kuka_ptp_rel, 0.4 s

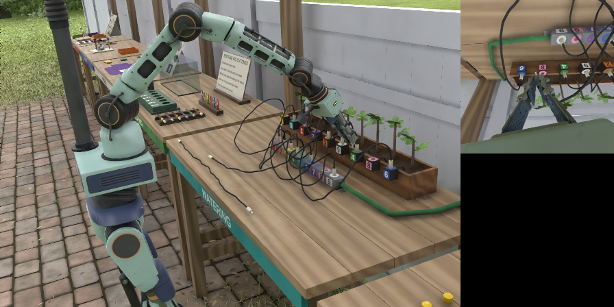R joints 39 42 15 84 16 25 -56, 685 -283 1064, 57 -2 -82, -17 98 -14, 10. Torso joints 440. Base. Camera -160 -1485 1595, 32 87 -36, 92 -38 -9

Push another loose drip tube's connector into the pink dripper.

PTP_REL {A1 -0.37, A2 9.79, A3 4.99, A4 -6.39, A5 5.99, A6 -8.66, A7 2.72}
GRIP(0.2)
